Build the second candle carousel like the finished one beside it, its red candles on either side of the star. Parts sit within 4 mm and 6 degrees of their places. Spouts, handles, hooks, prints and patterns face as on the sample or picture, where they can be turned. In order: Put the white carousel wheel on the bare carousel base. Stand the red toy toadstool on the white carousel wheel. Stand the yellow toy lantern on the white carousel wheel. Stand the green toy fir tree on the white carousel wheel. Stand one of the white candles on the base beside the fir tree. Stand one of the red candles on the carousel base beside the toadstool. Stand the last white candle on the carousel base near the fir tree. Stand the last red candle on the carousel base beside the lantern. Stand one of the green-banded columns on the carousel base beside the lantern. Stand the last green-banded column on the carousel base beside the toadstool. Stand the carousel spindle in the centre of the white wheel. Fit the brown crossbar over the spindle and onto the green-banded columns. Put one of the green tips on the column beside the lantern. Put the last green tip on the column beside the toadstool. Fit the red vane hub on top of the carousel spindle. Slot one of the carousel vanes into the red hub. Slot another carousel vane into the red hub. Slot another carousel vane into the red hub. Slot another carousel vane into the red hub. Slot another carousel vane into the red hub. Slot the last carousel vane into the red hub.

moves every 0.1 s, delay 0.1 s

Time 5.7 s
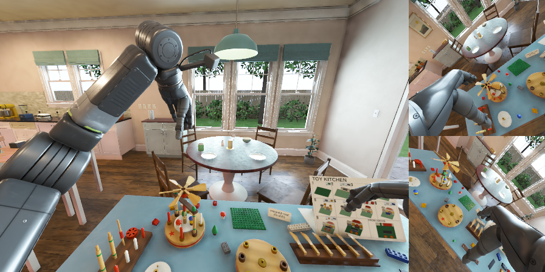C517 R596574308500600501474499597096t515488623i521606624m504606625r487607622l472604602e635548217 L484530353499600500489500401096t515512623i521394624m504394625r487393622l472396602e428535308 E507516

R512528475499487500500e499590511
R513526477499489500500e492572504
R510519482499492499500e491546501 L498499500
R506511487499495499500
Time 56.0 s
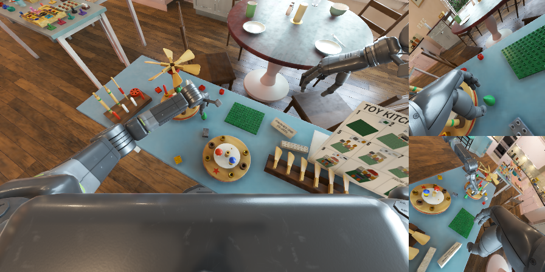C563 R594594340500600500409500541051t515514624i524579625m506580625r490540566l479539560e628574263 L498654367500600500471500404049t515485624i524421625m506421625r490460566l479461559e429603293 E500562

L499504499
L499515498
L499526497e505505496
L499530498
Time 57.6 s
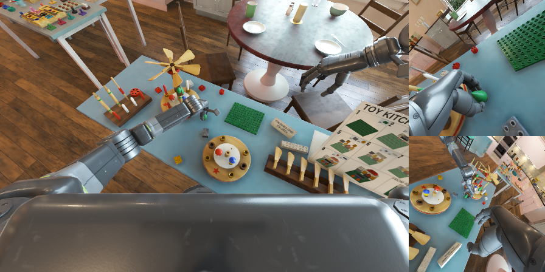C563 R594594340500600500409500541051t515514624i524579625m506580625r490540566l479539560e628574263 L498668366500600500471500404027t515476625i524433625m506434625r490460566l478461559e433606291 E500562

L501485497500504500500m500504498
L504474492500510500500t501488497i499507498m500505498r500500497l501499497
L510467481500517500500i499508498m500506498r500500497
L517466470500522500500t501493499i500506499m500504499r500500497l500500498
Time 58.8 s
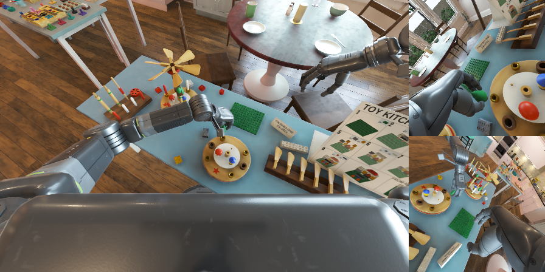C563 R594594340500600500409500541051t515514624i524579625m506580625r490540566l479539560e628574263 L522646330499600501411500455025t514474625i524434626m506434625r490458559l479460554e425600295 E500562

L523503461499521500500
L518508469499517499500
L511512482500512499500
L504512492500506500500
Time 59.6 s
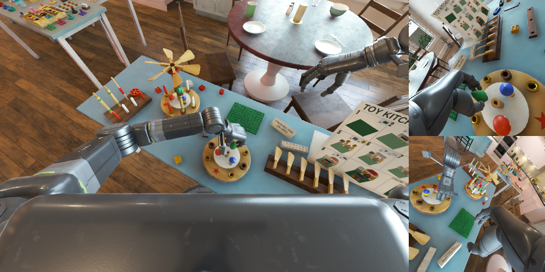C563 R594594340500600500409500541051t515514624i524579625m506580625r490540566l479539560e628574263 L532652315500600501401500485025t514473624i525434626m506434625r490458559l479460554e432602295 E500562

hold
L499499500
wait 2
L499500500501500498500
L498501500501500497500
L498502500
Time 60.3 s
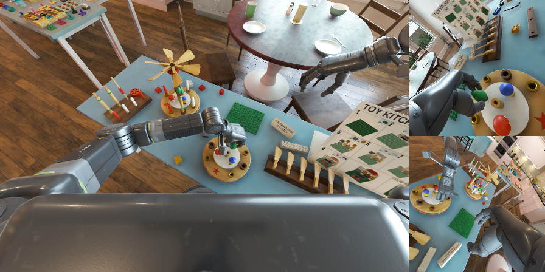C563 R594594340500600500409500541051t515514624i524579625m506580625r490540566l479539560e628574263 L532652315500600501401501485025t515473624i525434626m506434625r490458559l479460554e432602295 E500562

L499502500
L499503499
L499503499
L500504500498500501500
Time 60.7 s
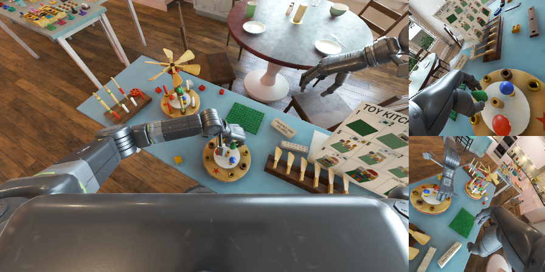C563 R594594340500600500409500541051t515514624i524579625m506580625r490540566l479539560e628574263 L532653315502600502401502485025t515473624i525434626m506434625r490458559l479460554e431603294 E500562

L501504502496500503500
L501505502495500504500
L501505502495500505500
L500505501496500503500
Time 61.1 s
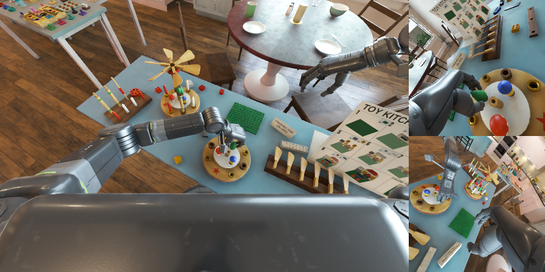C563 R594594340500600500409500541051t515514624i524579625m506580625r490540566l479539560e628574263 L533655316499600497401499485025t515474624i525434626m506435625r490458559l479460554e434602295 E500562

Lt502490498i498506498
Lt502488498i498507498m500503499r500499499l500499499
L498503499500500501500
Lt503487497m500504498r500499498l500499498
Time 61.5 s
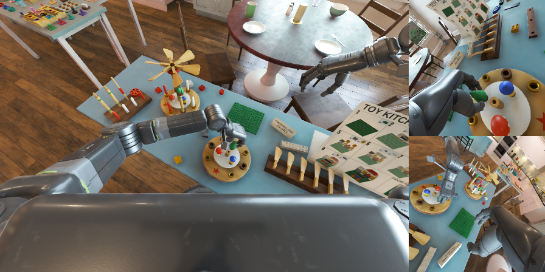C563 R594594340500600500409500541051t515514624i524579625m506580625r490540566l479539560e628574263 L533655316497600493401496485025t514474624i524434625m506435625r490458559l479459553e436602296 E500562

hold
Lt503484496i499509498m500505498
L497505499t503483495i499510497m500506498
L496508499499500501500t503482495r500500501l501500501
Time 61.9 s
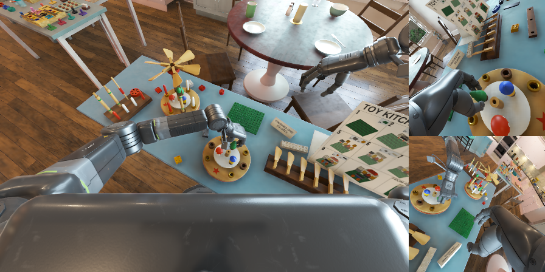C563 R594594340500600500409500541051t515514624i524579625m506580625r490540566l479539560e628574263 L533655316496600493401495485024t514473624i524434625m506435624r490457557l478459552e436601296 E500562

L495510498t503481495i498511497m500507498
L494511498t503481495i498512497
L494512498t503480494m500508497
L494513498t504479494i498513496m500509497
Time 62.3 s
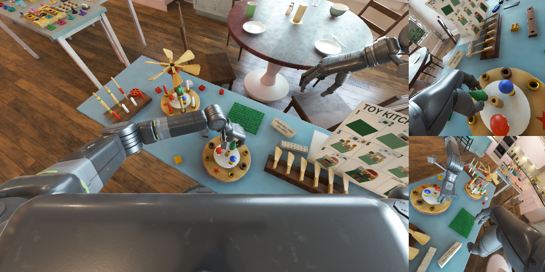C563 R594594340500600500409500541051t515514624i524579625m506580625r490540566l479539560e628574263 L533656316496600493401495486024t514473624i524433625m506435624r490457558l479459553e436602296 E500562

L494515497t503477493i498513497m500510497
L495516497
L495517497t503475492i497514496m499511496r500500499l500500499
L494519498
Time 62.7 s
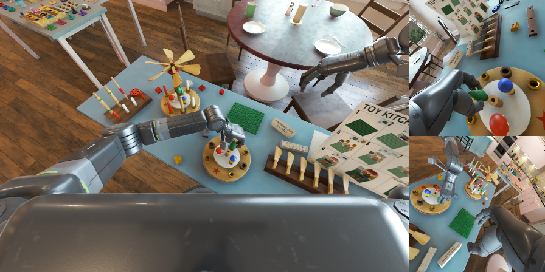C563 R594594340500600501409500541051t515514624i524579625m506580625r490540566l479539560e628574264 L533657317497600493401496486024t514472624i525434625m507435624r490457558l479459553e436602296 E500562

L494519498t504473491i497515496m499511496
L500500501500500500500t504472490m500511496r500500499
hold
hold
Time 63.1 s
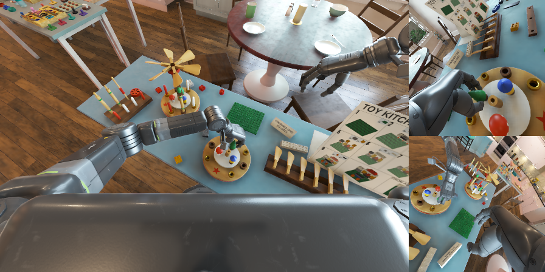C562 R594594341500600501409500541051t515514624i524579625m506580625r490540566l479539560e628574264 L533657317496600493401495486023t514473624i524434625m506435624r490457557l478459552e437602296 E500562

hold
L498502500
hold
L498501500t502486496i498508498m500506498
L498500500t500501500i500501500m500501500
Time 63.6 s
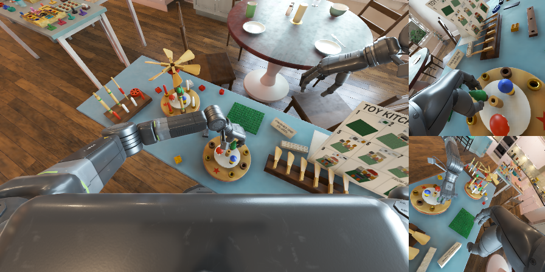C563 R594594340500600500409500541051t515514624i524579625m506580625r490540566l479539560e628574263 L533657317497600493401496486023t514472624i525433626m506435624r490458557l478459552e436602296 E500562

Li500499500m500499500
Lt500501500i500498500m500498500
Lt500501500i500498500m500497500
Lt500502500i500497500m500497500
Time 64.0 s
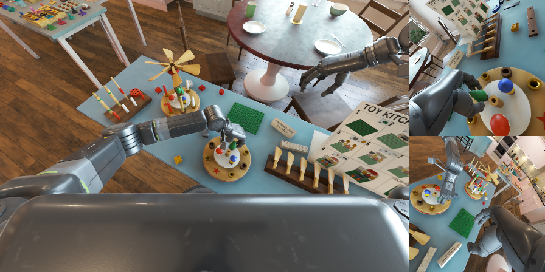C563 R594594340500600500409500541051t515514624i524579625m506580625r490540566l479539560e628574263 L533657316497600493401496486028t514475624i525431626m506434624r490458557l478459552e436602295 E500562

L499499499t500508500i500492499m500490500r500501502l500501502
Lt501510500i499490499m500489500r500503504l501503503
Li499493499r500502506l500502505
Lt501503500i499497500m500497501r500500504
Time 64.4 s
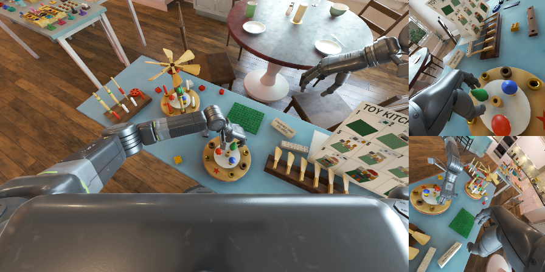C563 R594594340500600500409500541051t515514624i524579625m506580625r490540566l479539560e628574263 L533657316497600493401496486046t514483624i524422625m506423625r490460560l479461554e436602295 E500562

Lr500500502l501500503
L499494499501500499500r500500502l501500502
L499485498504500498500r500500502
L499479497505500498500t500494500i500505500m500506500r500500503l500500502
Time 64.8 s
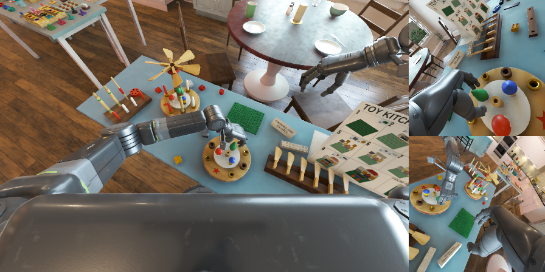C563 R594594340500600500409500541051t515514624i524579625m506580625r490540566l479539560e628574263 L533656316497600494401497485049t515485624i524421625m506421626r490460564l479461558e435602295 E500562

L499480497505500498500t500488500i500511500m500511500
L499486497t500489500i500512500m500512500
L499495498501500499500t500490500i500512500m500512500
L500501499t500492500i500505500m500506500
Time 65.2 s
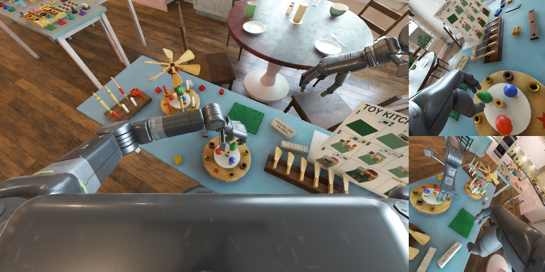C563 R594594340500600500409500541051t515514624i524579625m506580625r490540566l479539560e628574263 L533649316500600500401500485027t515474624i524432625m506433626r490460566l479461560e433601296 E500562

L500503499t500498500i500505500m500505499
L501503500499500501500t500497500i500504500
L501504502496500504500t500499499i500502499m500502499
L502505503495500505500t501489497i499505498m500506498r500500498l500499498
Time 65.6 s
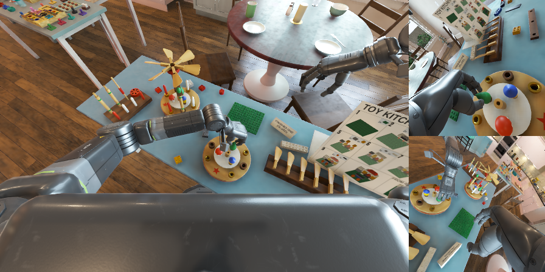C563 R594594340500600500409500541051t515514624i524579625m506580625r490540566l479539560e628574263 L533651316499600498401498485015t515469624i524439625m506439625r490460566l479461560e433601296 E500562

L501506502497500504500t502480493i498509497m500510496r500500497l501500497
L499508499502500501500t503475491i498513496m499512495r500500497l501500497
L495509494508501498500t503477491r500500497l501499497
L492511491511501497500t503478492r500500497l501500498
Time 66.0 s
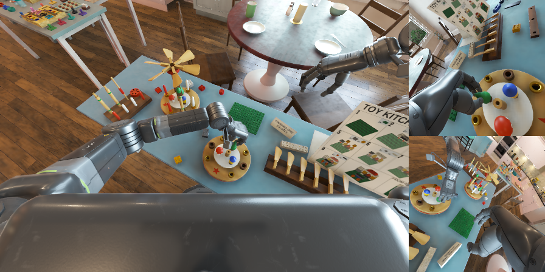C563 R594594340500600500409500541051t515514624i524579625m506580625r490540566l479539560e628574263 L534652317495600498401495485009t515465623i523440625m506442624r490460563l479461557e437601297 E500562

L491515489512500497500t503482493i498510496m500510495r500500497l500500498
L491516489513500497500t502484494i498509497m501508496r500500497l500500498
L490518488513501497500t502487496i499507498m501507498l500500498
L491518489509501498500t503489496i499507498m501507497r500499497l500499498
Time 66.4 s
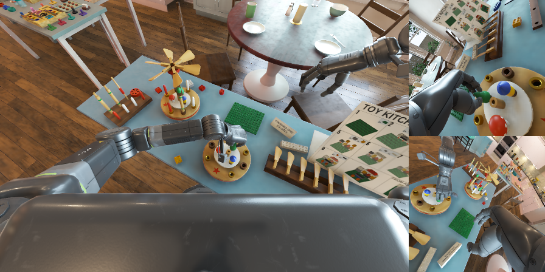C563 R594594340500600501409500541051t515514624i524579625m506580625r490540566l479539560e628574264 L533653315503599517401505486009t514463622i523439625m505441625r490460559l479460554e431604293 E500562

L492518491t503490497l500499498
L493518496495500504500t503491497
L495518503486499508500t504487496i498510497m500511495r499499499l500499499
L497513506482499509500t504484494i498512497m500513495
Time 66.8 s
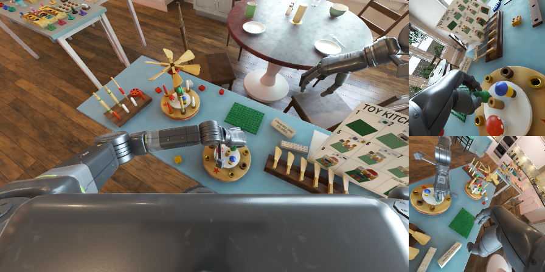C563 R594594340500600501409500541051t515514624i524579625m506580625r490540566l479539560e628574264 L533653315505598519401508487009t513462622i524438625m506439625r490459557l479459552e429606290 E500562

L498507506484499508500t505481492i498513496m500514494r500499499
L499501504488500506500t504479492i498513496r500498499
L498497501490500504500t503480492i498512496e509490509
L497495498494500501500t501489496i499506498m499506497r499500500
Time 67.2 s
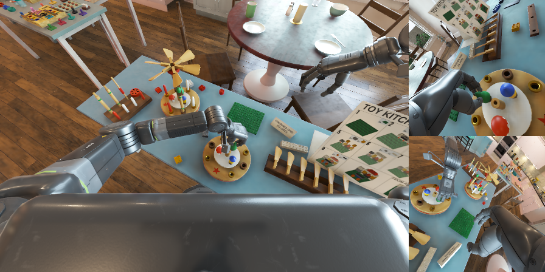C563 R594594340500600500409500541051t515514624i524579625m506580625r490540566l479539560e628574263 L534652316497600499401496486009t515464623i524440625m506440625r490457556l478459551e435601296 E500562

L495493494501500497500t499500500i499500500m500499500r500501500
L494492493504500496500t500501500i500499500
L496492496503500497500t500501500i500498500m500498501
L499494498t500502499i500498499m500498500
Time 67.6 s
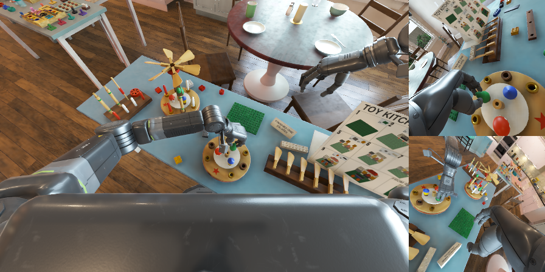C563 R594594340500600500409500541051t515514624i524579625m506580625r490540566l479539560e628574263 L532650314500600500401500486013t514466623i524438625m506439625r490458556l478459551e432601296 E500562

L500496500i500498500m500497500
Lt500507500i500494500m500493500r500501504l500500502
Lt501507501l500501503
Lt501506501r500501507l501502506
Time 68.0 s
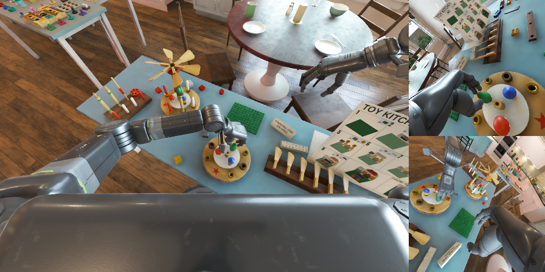C563 R594594340500600500409500541051t515514624i524579625m506580625r490540566l479539560e628574263 L533649314500600500401500486022t514470623i524433625m506433625r490459558l478459552e432600296 E500562

Lt501504501
L499499499m500499500r500500504l500500503
Lr500500502l500500502
Lr500500502
L500499499t500496500i499504500m500505500l501501502
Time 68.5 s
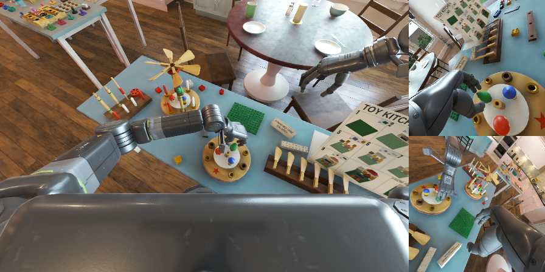C563 R594594340500600500409500541051t515514624i524579625m506580625r490540566l479539560e628574263 L533649314500600500401500486030t515476624i524431625m506431625r490460565l478460558e432600296 E500562

L502499500i499509500
L502499500i500504500m500505500
L501500500t500497500i500504500m500505500
L500502499t500497500i500503500
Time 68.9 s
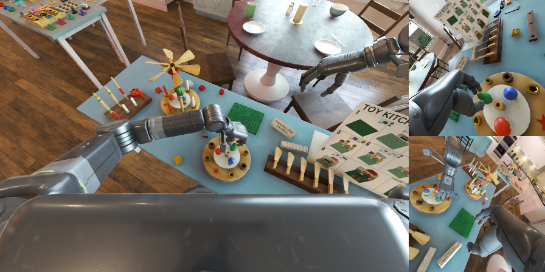C563 R594594340500600500409500541051t515514624i524579625m506580625r490540566l479539560e628574263 L533649315500600500401500486020t515472624i524437625m506436625r490460566l479461560e433600296 E500562

L499503499t500497500
L500503500499500501500t500497500i500501500
L501503502497500504500i500501499m500502499
L502505503495500505500t501490497i499505499m500506498r500500498l500499498
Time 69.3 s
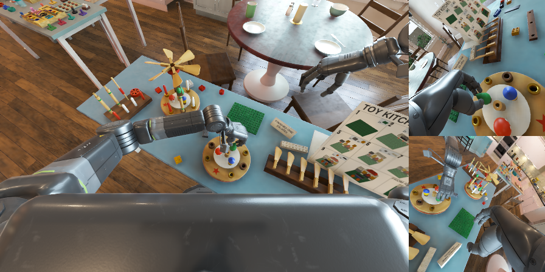C563 R594594340500600500409500541051t515514624i524579625m506580625r490540566l479539560e628574263 L534651315499600499401499486014t515468624i524440625m506439625r490460566l479461560e433601296 E500562

L501507502496500504500t501487496i499506498m500507497r500500497l500500497
L497509499500500500500t501486495i499507498m500507497r500500497l501500497
L493511496505499495500t501486495r500500497l501500497
L489513493507499492500t501485495i499507498m500507497r500500497
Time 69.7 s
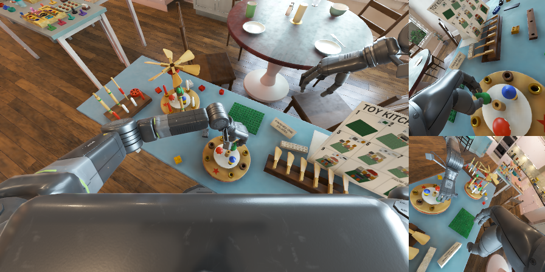C563 R594594340500600500409500541051t515514624i524579625m506580625r490540566l479539560e627574263 L534652316497600496401496486010t516466623i524441625m506441624r490460563l479461557e436600297 E500562

L488515492508500491500t502483494i498508497m499509496r500500497l500500498
L488517492509500492500t502481493i498510496m499512495r500500497l500500498
L487519492509500493500t503481493i498511496l500500498
L488519492506500495500t503481493m500514494r500499497l500499498
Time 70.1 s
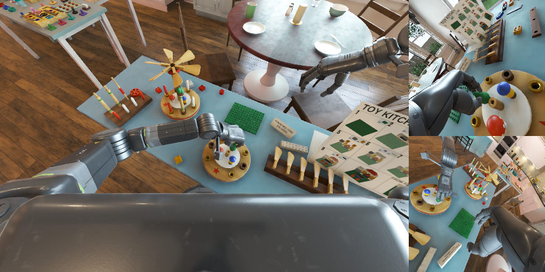C563 R594594340500600501409500541051t515514624i524579625m506580625r490540566l479539560e628574264 L533653315511599510402513486008t514462622i524440625m505438625r490460559l479461554e428605292 E500562

Lm500516493
L494518497496500505500m500516493l500499499
L498518502490500512500t504485494r499499499l500499499
L501514504487500515500
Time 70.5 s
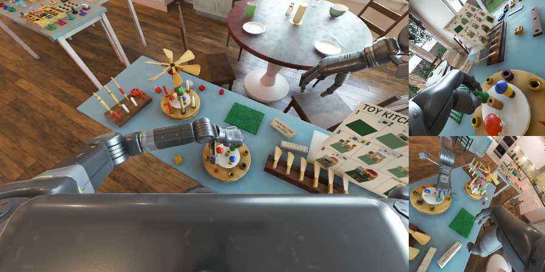C563 R594594340500600501409500541051t515514624i524579625m506580625r490540566l479539560e628574264 L532653315514598511402515486008t514460621i524438625m505436626r490459557l479460552e425606289 E500562

L503506503489500513500
L502501502492500510500t503485494i498511496m500514494r500499499l500499499
L501496501493500508500
L499493498497500504500t501491497i499505498m500507497
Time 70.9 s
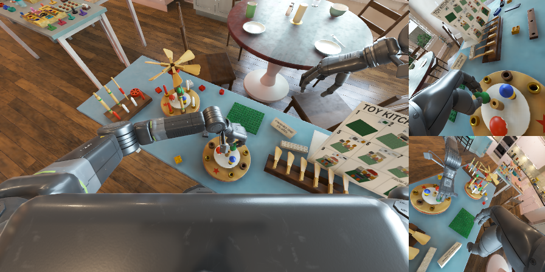C563 R594594340500600500409500541051t515514624i524579625m506580625r490540566l479539560e628574263 L534652315498600497401498485009t514463622i524441624m506438625r490458556l478458551e433601296 E500562

L496491495503500498500t500499500i500499500m499500500r500501501l500501501
L495491494505500496500t500501500m500499500
L496492496503500497500i500498500m500498500
L499493498t500501499i500498500m500497500
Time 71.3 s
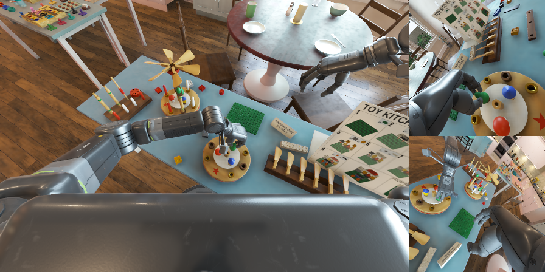C563 R594594340500600500409500541051t515514624i524579625m506580625r490540566l479539560e628574263 L533650314500600500401500485012t514465623i524439625m505437625r490459557l478459551e432601296 E500562

Lt500502500i500497500m500497500
Lt500507501i500494500m500495500r500501502l501500501
L499499500t500508502m501496500r500499504l501501503
Li499496501r500501505
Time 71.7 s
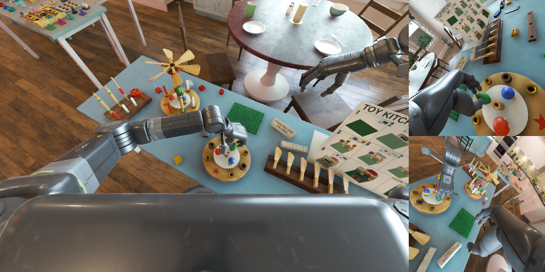C563 R594594340500600500409500541051t515514624i524579625m506580625r490540566l479539560e628574263 L533649314500600500401500485022t514470623i524434625m505432626r490459558l478459552e432601296 E500562

Lt501504501l501502503
L499499499i500499500r500500502l500501505
Lr500500502
Lt500501500i500499500r500500502
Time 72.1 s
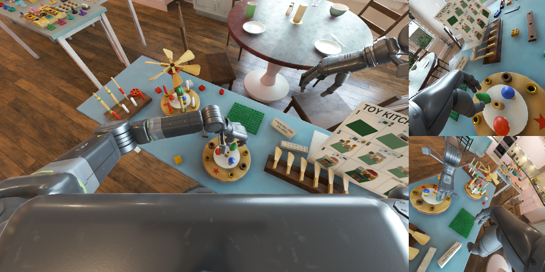C563 R594594340500600500409500541051t515514624i524579625m506580625r490540566l479539560e628574263 L533649314500600500401500485029t515475624i524431625m506431626r490459563l479461558e432600296 E500562

L500499500t500495500i500504500m500506500r500500503
L501499503
L501499504t500495500i500505500m500506500
L501500502t500496500i500505500m500504500
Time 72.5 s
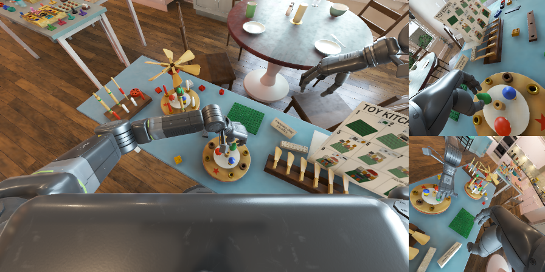C563 R594594340500600500409500541051t515514624i524579625m506580625r490540566l479539560e628574263 L533649315500600500401500485021t515471624i524435625m506436626r490459566l478461559e432600296 E500562

L500502500t500501500i499500500m500501500
L499503499t500493498i499503499m500504498r500500499
L499503500499500501500t500498500i500502500m500501500r500501500
L501503501497500503500t500494498i500503499m500504498
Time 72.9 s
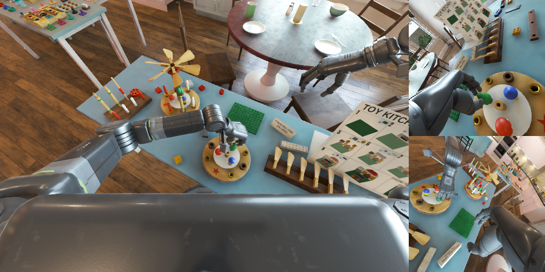C563 R594594340500600500409500541051t515514624i524579625m506580625r490540566l479539560e628574263 L533650315500600500401500485013t515466624i523438625m506440625r490459565l478461559e433600296 E500562

L501503501t501492498i500504499m500504499r500500498l501499498
L499505500i499504499m500505499r500500497
L496507498m500504499r500500497l501500497
L493508495i499505499r500500497l500500498
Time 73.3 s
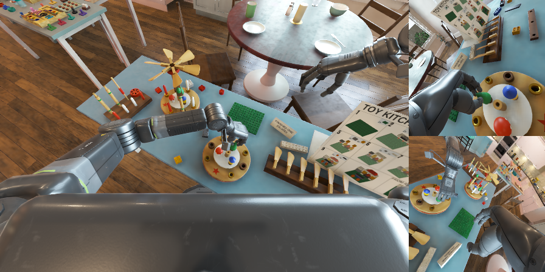C563 R594594340500600500409500541051t515514624i524579625m506580625r490540566l479539560e628574263 L534651316498600497401498485009t515464623i523439625m506441625r490460563l479460557e435600297 E500562

L491509493500500500500t501493498m500505498l500500498e493502498
L491511493t501492497i499506498r500499498l500499498
L491512495500500501500t501491497r500499498l500499498
R499499500 L491514494r500499498l500499498
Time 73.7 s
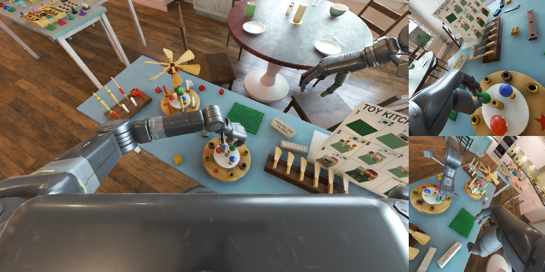C563 R594594340500600500409500541051t515514624i524579625m506580625r490540566l479539560e628574263 L533651315500600499401500485009t515465623i523440625m506441624r490460560l479460554e433600297 E500562

Li499505499
Lr499499499
L492514494t501490497
Lt501489497i499506498m500506499
Lt501488496i499507497m500507498
hold
Lt502486495i499508498m500508498r500499499
L493512495t502485495i499509498m500509498
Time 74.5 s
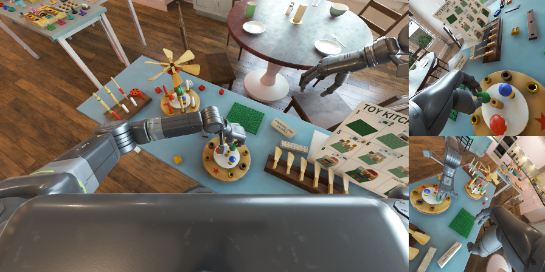C563 R594594340500600500409500541051t515514624i524579625m506580625r490540566l479539560e628574263 L532651314501600499401501485009t515463623i524439624m506440623r490458559l478459553e431600296 E500562

L495508496t502484494
L497505498t501492498i499505499m500505499
L499503499t500501500i500500499m500500499r500501500
L499501499500500501500t500501500i500499500m500499500
